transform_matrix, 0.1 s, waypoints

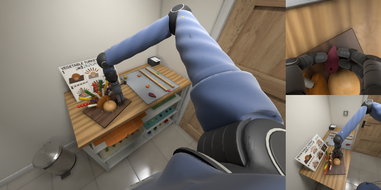R 750 -201 42, 9 -13 -99, -99 9 -10, 26, tips 0 -27 158, 15 18 160, -15 25 159. Base. Camera 128 -47 667, 62 -37 -69, -51 -86 0
matrix: -0.106 -0.991 0.086 0.750 -0.986 0.094 -0.134 -0.201 0.125 -0.099 -0.987 0.042; gripper: 0.026; thumb: 0.000 -0.027 0.158; index: 0.015 0.018 0.160; middle: -0.015 0.025 0.159
base: 0.000 0.000 0.000

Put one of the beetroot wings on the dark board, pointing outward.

matrix: -0.106 -0.991 0.086 0.749 -0.986 0.093 -0.135 -0.201 0.126 -0.099 -0.987 0.036; gripper: 0.012; thumb: 0.000 -0.020 0.155; index: 0.015 0.014 0.157; middle: -0.015 0.020 0.158
